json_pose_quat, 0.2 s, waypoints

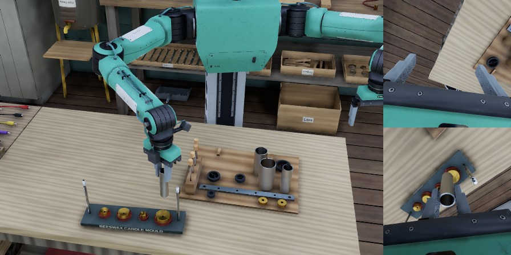R 731 -314 963, -1 0 -100, 71 71 -1, 26. L 623 356 1048, 0 0 -100, 0 -100 0, 110. Camera 1808 -307 1923, -81 6 -59, 8 100 -1
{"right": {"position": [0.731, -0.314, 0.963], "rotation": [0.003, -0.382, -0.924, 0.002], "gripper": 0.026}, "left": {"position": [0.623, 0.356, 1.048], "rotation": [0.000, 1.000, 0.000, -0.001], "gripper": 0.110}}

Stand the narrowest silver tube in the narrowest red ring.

{"right": {"position": [0.740, -0.362, 0.954], "rotation": [0.003, -0.381, -0.925, -0.002], "gripper": 0.001}, "left": {"rotation": [0.000, 1.000, -0.001, -0.001]}}
